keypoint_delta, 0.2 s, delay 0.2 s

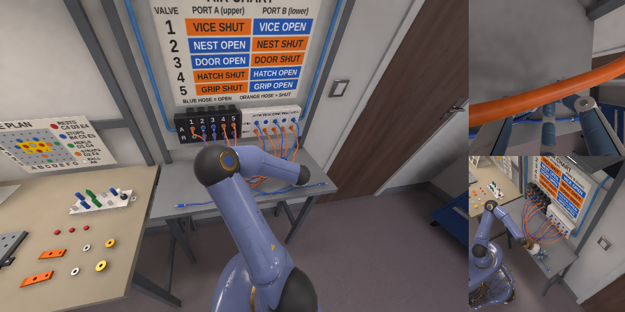R 309 578 507, 36 72 59, 93 -35 -15, 2, tips 0 -7 146, 8 5 147, -7 8 148. Base. Head -10 41. Camera 618, 0 66 75, 100 0 0

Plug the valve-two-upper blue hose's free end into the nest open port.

R500500500504498499496501501t500512493i494494497m516487488 B500500500
